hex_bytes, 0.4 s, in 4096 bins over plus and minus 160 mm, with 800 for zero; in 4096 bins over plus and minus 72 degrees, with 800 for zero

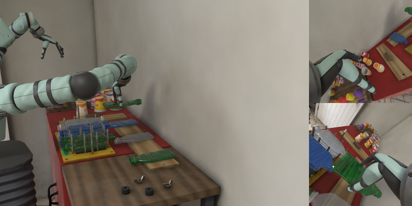R -164 343 1358, 1 100 0, -37 0 93, 46, tips 13 -2 105, 12 77 106, 6 37 54. L -515 166 1629, 0 100 0, -84 0 -54, 81, tips 13 10 103, 18 -89 104, 3 -90 105. Base. Camera 506, 0 25 97, 100 2 0

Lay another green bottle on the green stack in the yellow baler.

D025577F47FE8018049BA80080080080080080080080D7ED80C8067FC800800800000800800800800800800800800800800800800
